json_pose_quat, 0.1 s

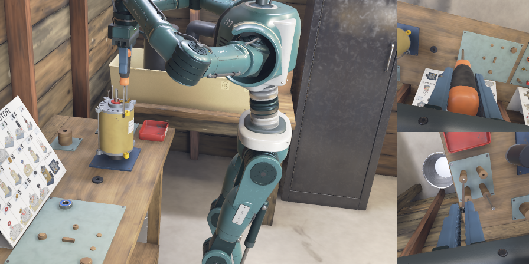R 509 -262 270, 0 -1 -100, 0 100 -1, 8. L 383 299 458, 1 0 -100, 1 100 0, 29. Base. Camera 67 1611 921, 7 -90 -43, -99 -11 7
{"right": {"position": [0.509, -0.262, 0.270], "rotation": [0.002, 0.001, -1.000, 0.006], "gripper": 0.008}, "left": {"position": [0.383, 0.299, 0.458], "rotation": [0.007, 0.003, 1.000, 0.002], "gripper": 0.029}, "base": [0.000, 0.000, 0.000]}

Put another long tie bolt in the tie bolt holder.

{"right": {"position": [0.509, -0.262, 0.269], "gripper": 0.000}, "left": {"gripper": 0.001}}
